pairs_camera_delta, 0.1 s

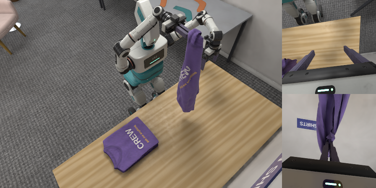R 258 -272 882, 61 67 -43, 79 -53 30, 6. L 519 -231 1384, 8 57 82, 79 -53 29, 128. Base. Camera 2097, -8 -57 -82

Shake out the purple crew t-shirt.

R: position x=-2 y=-11 z=-17 rotation rx=-0.1 ry=+0.1 rz=+0.0 grip=-1 | L: position x=-2 y=-12 z=-17 | base forward=+0 left=+0 turn_left=+0.0
